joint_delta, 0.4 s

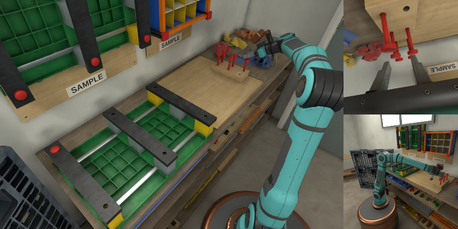R joints 57 13 93 58 60 -89, 633 -585 169, 81 10 -58, -13 99 0, 42. Camera 88 510 788, 53 -48 -70, -67 -74 1

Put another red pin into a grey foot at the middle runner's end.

R508513483497500503500
